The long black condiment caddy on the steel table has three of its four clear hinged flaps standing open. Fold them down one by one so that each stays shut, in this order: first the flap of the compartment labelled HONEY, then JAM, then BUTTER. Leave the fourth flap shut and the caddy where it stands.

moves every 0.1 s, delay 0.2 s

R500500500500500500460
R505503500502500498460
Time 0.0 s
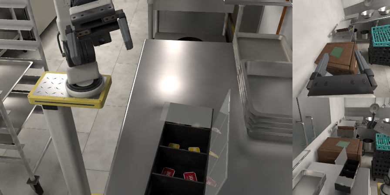C539 R484553342524520405404519480068

R512509499506499495460
R518514499510497492467
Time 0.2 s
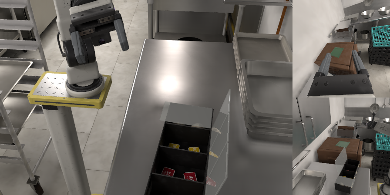C539 R485554342524521405404520480033

R521516499513497491500
R526519500514496493500
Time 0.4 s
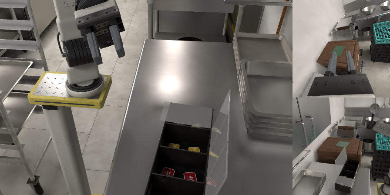C539 R488556342527526407406526480002

R531523500514495497500
R535526500514495501500
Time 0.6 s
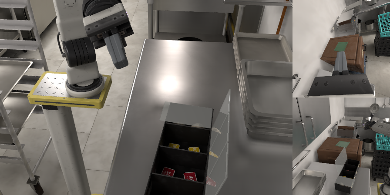C539 R493560342531534411408533480000

R538528501515495503500
R539530502516494504500
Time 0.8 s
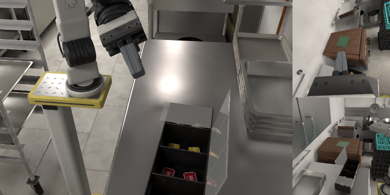C539 R501565342534542416408535480000

R539531503516494504500
R539532504516494504500
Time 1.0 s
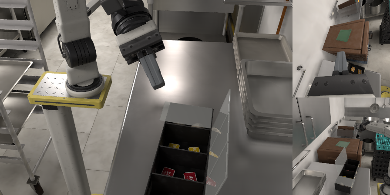C539 R509572342536553423408534481000

R539532504515494505500
R539532505515495506500
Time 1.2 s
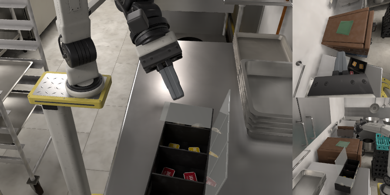C539 R517578343537562431408534481000

R539532506515495506500
R538532507515495506500
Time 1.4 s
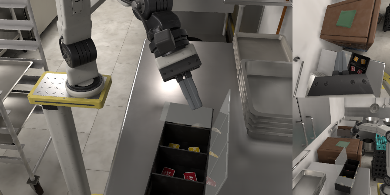C539 R525585344537571440407532481000

R538532508515495507500
R536531508515495507500
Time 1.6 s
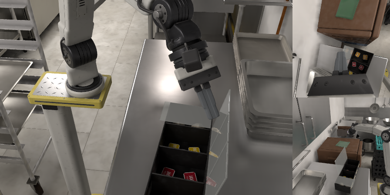C539 R533592346535579449406529481000

R534530508514496506500
R527524507511497505500
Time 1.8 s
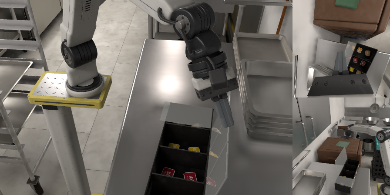C539 R541599347532586460406526481000

R519517506507497504500
R510509503504498502500
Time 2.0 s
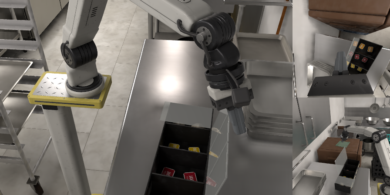C539 R547604349529590468405524481000

R504504501
hold
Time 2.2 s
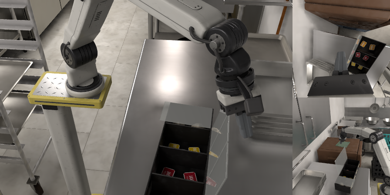C539 R550606350528592471405523480000

hold
hold
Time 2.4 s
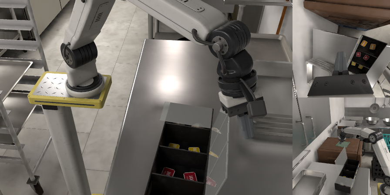C539 R550607350528592472405523480000

R500508496500501500500
R500518492
R499529490500502500500
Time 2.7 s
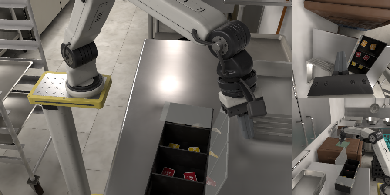C539 R550608349528592472405523480000

R498535490
R497535494
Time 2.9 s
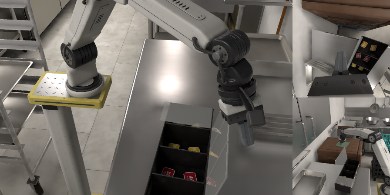C539 R550613347528592471405523481000

R494529499500501500500
R485521504500502500500
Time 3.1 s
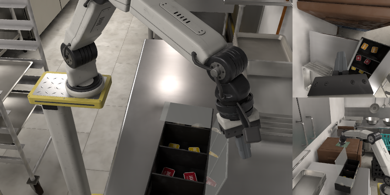C539 R549621346528592471404523482000

R475514507500503501500
R464507510501504501500
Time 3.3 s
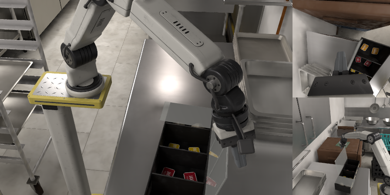C539 R547626346527592471404523483000

R455504512501505501500
R451507513502506501500
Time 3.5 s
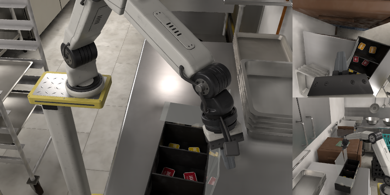C539 R540628348526592471404522486000

R452513513502507502500
R455521512502507502500
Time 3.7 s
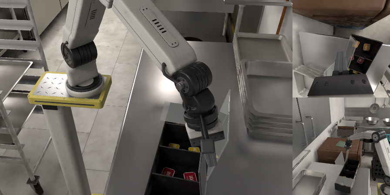C539 R529629351524592470403522490000

R458528511501506501500
R463535510501506501500
